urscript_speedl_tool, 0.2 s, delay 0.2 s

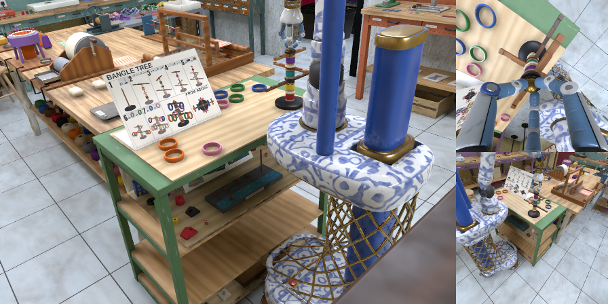R 225 439 1551, -2 100 1, 66 2 -75, 17, tips 0 -16 144, 15 5 144, -12 13 145. Base. Camera 1560, -4 51 86, 100 7 0

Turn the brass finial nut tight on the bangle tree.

speedl(in_tool([-0.001, 0.000, 0.002, -0.01, -0.02, -1.71]), a=5)
rq_move(180)
set_thumb([0.000, -0.006, -0.001])
set_index([-0.006, -0.007, -0.003])
set_middle([0.001, -0.009, -0.003])
set_base([0.000, 0.000, 0.00])
